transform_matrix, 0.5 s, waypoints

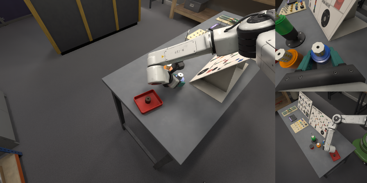R 737 -303 24, -6 -80 -60, -100 8 0, 55. Base. Head -36 54. Camera 501 152 546, 48 -34 -81, -59 -81 0
matrix: -0.047 -0.997 -0.060 0.737 -0.598 0.077 -0.798 -0.303 0.800 -0.001 -0.600 0.024; gripper: 0.055
base: 0.000 0.000 0.000
head: -0.627 0.943

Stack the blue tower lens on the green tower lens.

matrix: -0.047 -0.997 -0.061 0.737 -0.598 0.077 -0.797 -0.303 0.800 -0.001 -0.600 0.048; gripper: 0.047
head: -0.626 0.943
